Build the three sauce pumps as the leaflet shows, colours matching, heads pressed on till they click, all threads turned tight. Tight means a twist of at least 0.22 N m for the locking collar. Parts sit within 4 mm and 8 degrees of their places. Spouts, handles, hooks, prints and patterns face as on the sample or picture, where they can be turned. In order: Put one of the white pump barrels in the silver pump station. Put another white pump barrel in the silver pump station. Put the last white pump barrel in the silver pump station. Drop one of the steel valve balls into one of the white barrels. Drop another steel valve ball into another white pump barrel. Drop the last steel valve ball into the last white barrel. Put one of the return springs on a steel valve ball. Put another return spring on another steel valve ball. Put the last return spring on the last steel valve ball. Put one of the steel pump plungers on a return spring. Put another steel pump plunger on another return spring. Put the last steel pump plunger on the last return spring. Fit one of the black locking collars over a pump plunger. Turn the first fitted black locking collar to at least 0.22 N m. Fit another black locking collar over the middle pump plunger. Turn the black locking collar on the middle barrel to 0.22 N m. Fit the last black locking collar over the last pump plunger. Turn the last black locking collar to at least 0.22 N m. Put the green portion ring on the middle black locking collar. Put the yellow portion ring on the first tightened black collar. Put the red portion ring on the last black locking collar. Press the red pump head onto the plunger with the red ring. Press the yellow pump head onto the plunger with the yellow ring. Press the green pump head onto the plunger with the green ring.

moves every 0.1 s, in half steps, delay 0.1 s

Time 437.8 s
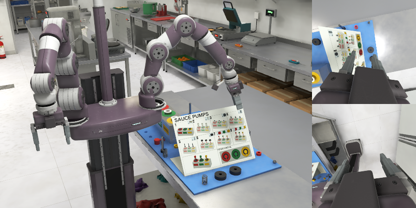C522 R406650523500600501407501463094e406557584 L599672648528596501502500400050e533569644

B525501500
B520500500
B514500500
B508500500
hold
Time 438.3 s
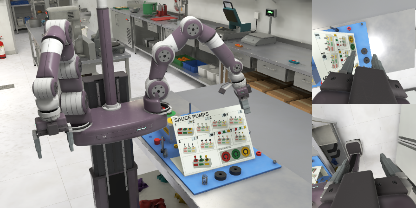C522 R411650512500600501407501463094e411557572 L604672635528596501501500400050e538569632

hold
hold
hold
hold
L508512501
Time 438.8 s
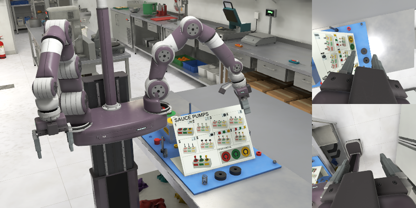C522 R411649512500600501407501463094e411557571 L604672636528596500501500400050e538569631

L518528504500498498500
L531550509
L543566512500498496500
L551576515500498496500
L553580515500496496500
